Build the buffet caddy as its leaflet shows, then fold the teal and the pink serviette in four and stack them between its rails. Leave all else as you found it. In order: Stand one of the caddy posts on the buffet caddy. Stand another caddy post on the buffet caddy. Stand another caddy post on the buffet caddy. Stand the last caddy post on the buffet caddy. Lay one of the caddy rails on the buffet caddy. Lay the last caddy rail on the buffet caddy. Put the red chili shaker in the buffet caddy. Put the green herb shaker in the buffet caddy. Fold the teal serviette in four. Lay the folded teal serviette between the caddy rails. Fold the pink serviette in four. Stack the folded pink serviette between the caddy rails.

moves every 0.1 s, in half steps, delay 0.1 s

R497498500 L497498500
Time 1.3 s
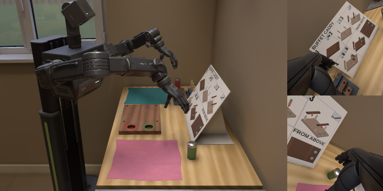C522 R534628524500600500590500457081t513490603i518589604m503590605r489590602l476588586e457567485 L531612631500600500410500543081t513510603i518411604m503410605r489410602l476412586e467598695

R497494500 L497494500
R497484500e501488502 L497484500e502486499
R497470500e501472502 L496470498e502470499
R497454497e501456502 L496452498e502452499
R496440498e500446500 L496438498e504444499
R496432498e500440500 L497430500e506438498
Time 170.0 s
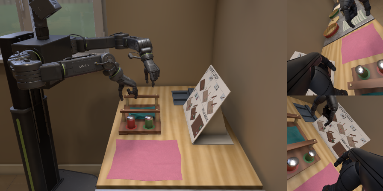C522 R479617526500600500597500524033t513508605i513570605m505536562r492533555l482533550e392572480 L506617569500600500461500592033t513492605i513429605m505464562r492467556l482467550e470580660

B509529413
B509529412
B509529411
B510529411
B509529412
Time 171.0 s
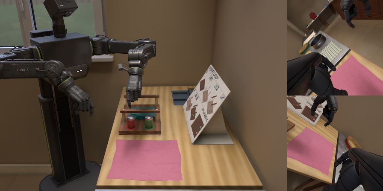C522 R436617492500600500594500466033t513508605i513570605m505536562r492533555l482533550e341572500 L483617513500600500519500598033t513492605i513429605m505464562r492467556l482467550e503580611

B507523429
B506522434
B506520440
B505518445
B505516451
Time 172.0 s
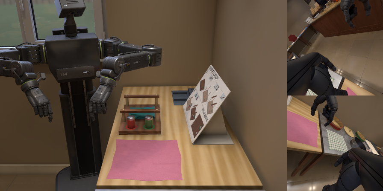C522 R403617485500600500575500434033t513508605i513570605m505536562r492533555l482533550e316572529 L454617488500600500554500584033t513492605i513429605m505464562r492467556l482467550e508580570

B500502494
hold
hold
hold
hold
R512488505502504499500 L514488504500496500500
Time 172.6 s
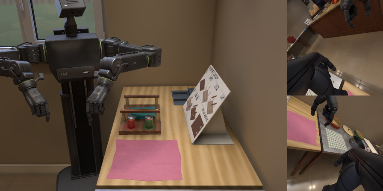C522 R401617485500600500574500433033t513508605i513570605m505536562r492533555l482533550e315572532 L452617487500600500555500583033t513492605i513429605m505464562r492467556l482467550e508580567

R528480508500508497500 L529478506499494498500
R553484512502514496500 L559482510499488498500
R577498518502520493500 L584496512499484498500
R602518523503524492500 L611518515500480497500
R619536524503528492500e599506459 L631536517500478497500
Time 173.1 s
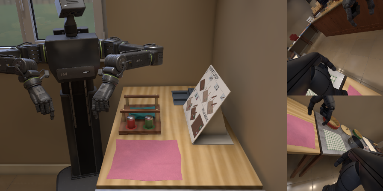C522 R407615487502600501570500428033t513508605i513570605m505536562r492533555l482533550e320570529 L459615488501600500551500586033t513492605i513429605m505464562r492467556l482467550e511579571

R631550527505530490500e615514459 L643550519499476496500
R635558528504534489500e629524463 L647556521499474496500
R640562530505534488500e635532470 L650560521499472496500
R638566531505536488500e641542479 L647562521499472496500
R635570528504534486500e644548489 L647566521499472496500
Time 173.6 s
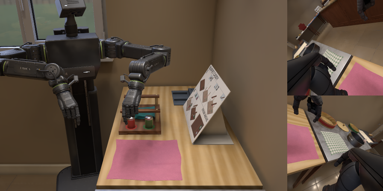C522 R433624491508600504553499415033t513508605i513570605m505536562r492533555l482533550e342573521 L487624491503600500536499593033t513492605i513429605m505464562r492467556l482467550e521583583

R630578528502536487500e640556500 L643572519499472496500
R621590527502534487500e635566513 L638584519498472494500e515522529
R610600527502534487500e627574522 L626594518498472494500e508530522
R592606521502532487500 L605602515499474493500
R571608518504530489500 L584608512499476496500
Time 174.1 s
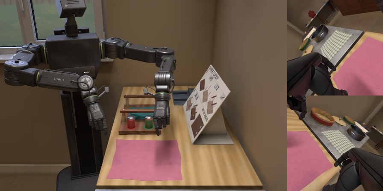C522 R459641497517598505531499405033t513508605i513570605m505536562r492533555l482533550e369584522 L516640494505600500517499599033t513492605i513429605m505464562r492467556l482467550e525588591

R547602512502528490500 L558604508499478496500
R529592509502524490500e547584533 L536596506499482496500
R515576505502518493500e529582530 L520578504499486496500
R505560503500512494500e515574527 L507560502499490496500
R498540501500508497500e509550519 L500538503
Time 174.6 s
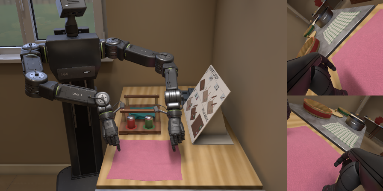C522 R471660499524597503513500401033t513508605i513570605m505536562r492533555l482533550e382600528 L529660496508600500503499600033t513492605i513429605m505464562r492467556l482467550e524596591

hold
hold
hold
hold
R497498503
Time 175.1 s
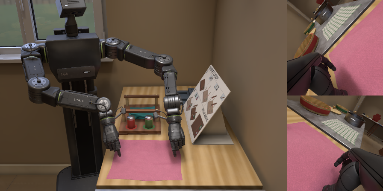C522 R471665499525597503510500401033t513508605i513570605m505536562r492533555l482533550e383606530 L529665496509600500500500600033t513492605i513429605m505464562r492467556l482467550e523598590

hold
L494496500
hold
L494496500
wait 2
R500512500500498500500e505518509 L497510503500498500500
R502524499e503532516 L498522504500496500500
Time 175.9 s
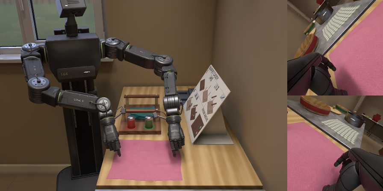C522 R471665499525597503510500401033t513508605i513570605m505536562r492533555l482533550e383606530 L529665496509600500500500600033t513492605i513429605m505464562r492467556l482467550e523598590

R502532499 L497530505
R500530500 L498530504
R498524501 L498524504
R500518503e506520513 L498518504
hold
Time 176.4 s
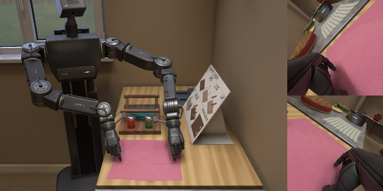C522 R471671499525597503511501401033t513508605i513570605m505536562r492533555l482533550e384611532 L529671496509600501499500600033t513492605i513429605m505464562r492467556l482467550e522600589

L497504503
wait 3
Rt500499500
R497502503 L497500503
L497502503
R497504503
Ri499500500 L498504501
hold
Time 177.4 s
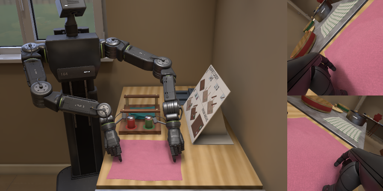C522 R471672499525597503511500401032t513509605i513571605m505536562r492533555l482533550e384613533 L529672496509600500498500600033t513492604i512429605m505464562r492467556l482467550e522601589

Rt499498500
hold
Rt499502500i500497500 Lt500496500i500503500
Rt499505500i500495500 Lt500494500i500506500
Rt500505500
Ri500495500
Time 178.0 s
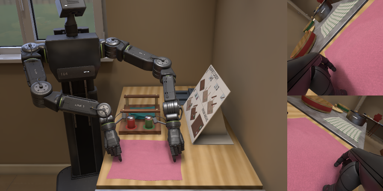C522 R471671499525597503511500401031t513510605i512569605m505536562r492533555l482533550e384613533 L529672496509600500498500600030t512490604i512432605m505464562r492467556l482467550e521601589

R499504498i500495500 Lt500496500i500505500
Rt500504500i500495500 Lt500496500i500505500
Rt499504500i500495500
Rt499505500i500495500 Lt501496500i501505500
Ri500495500 Lt501495500i501505500
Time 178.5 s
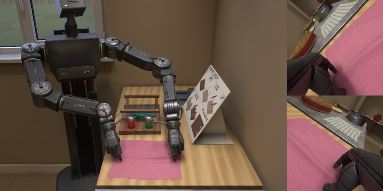C522 R472671499525597503511500401026t513512605i513565605m505536562r492533555l482533550e384613533 L529672496509600500498500600024t512487604i512436605m505464562r492467556l482467550e521601589

Ri500495500
R497504500t500505500i500495500 Lt501495500i500505500
Rt500505500i500494500 Li500505500
Rt500505500i500494500 Lt500495500i500505500
Rt499506500i500494500 Lt500495500i500506500
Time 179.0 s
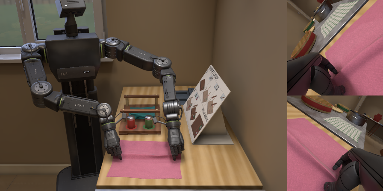C522 R472671499525597503511500401020t513515605i513559606m505536562r492533555l482533550e384613533 L529672496509600500498500600018t512482605i512440605m505464562r492467556l482467550e521601589

Rt499506500i500494500 Lt500495500i500506500
Rt499506500i500494500 Lt500495500i500506500
R497504500t499507500i500493500 L498504504t500495500i501507500
Rt499508499i500493499 Lt500495500i501508500
Rt499508499i501493499 L498504504501500502500t500495500i501509499
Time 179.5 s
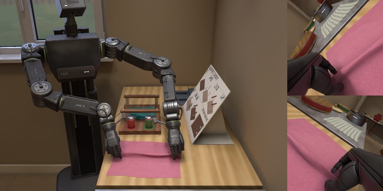C522 R472671499525597503511500401011t513520605i513550606m505536562r492533555l482533550e384613533 L529671496509600500498500600008t512475605i512445606m505464562r492467556l482467550e521601589

Rt499508499i501494499 Lt500495500i501509499
L498506501t500495500i501509499
Rt499506500i500496500 Lt500495500
Rt499506500 L498504501t500495500i501507499
Rt499506499i501497499 Lt500494500i501506499
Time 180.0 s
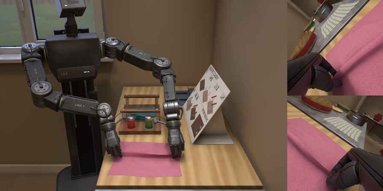C522 R472671499525597503511501401000t514527605i514543605m505536562r492533555l482533550e384613533 L529672496508600500498500600000t512468605i514454606m505464562r492467556l482467550e521601589

Rt499508499i501496499 Lt500494500i501506499
Rt499508499 Li501504499
L498506501t501490496i502511496m500500499r500500499l500500499
Rt499506498 Lt502483493i503518493m500500497r500500497l500500498
Rt500514495i502489495m500500498r500501499l501500499 L498504501t502478490i504523489
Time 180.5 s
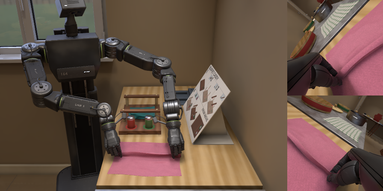C522 R472671499525597503511500401000t514531606i515543605m505536562r492533555l482533550e384613533 L529671496508600500498500600000t512466606i514455606m505464562r492467555l482467550e521601589

Rt501520492i503482492m500500497r500500497l501500498 Li504522490m500500497l501500498
Rt501522491i503481491 Lm500500497r500500498l501500498
Rm500500497l501500498 Lr500500498
Rm500500497r500500498l501500498 Lm500500497r500500498l500500498
Rr500500498 Lr500500498l500500498
